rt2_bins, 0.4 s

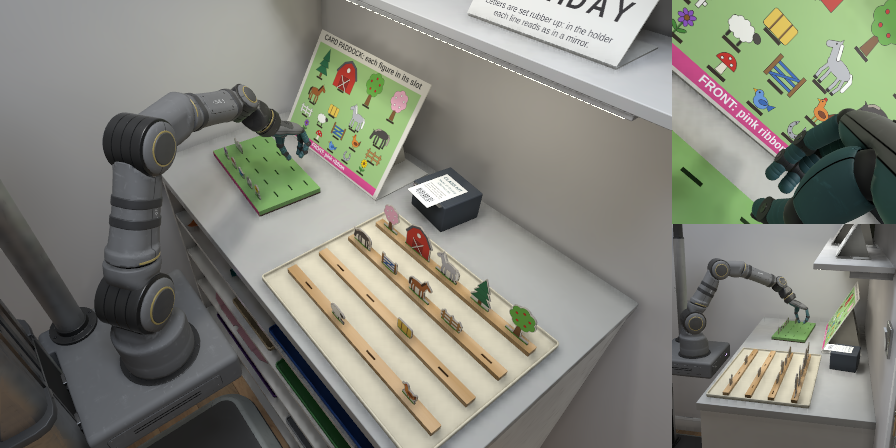R 532 243 91, 8 -1 -100, 99 -12 8, 16, tips 13 25 105, 18 53 106, 3 53 105. Base. Camera 37 -617 769, 43 59 -68, 80 -59 -1

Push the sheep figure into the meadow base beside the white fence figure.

0 127 51 133 129 128 132 206 128 128 128 128 128 128 128 128 128 128 128 128
